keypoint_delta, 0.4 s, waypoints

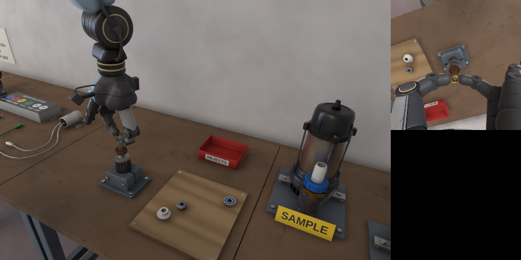R -189 361 582, -4 100 3, -68 -5 73, 15, tips 0 -23 158, 30 118 163, 0 16 160, -30 113 166. Camera 1274, 1 50 87, 100 -3 0

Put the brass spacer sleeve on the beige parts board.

R529456490490500511511501490t500501499i500499500m500496498r500499501
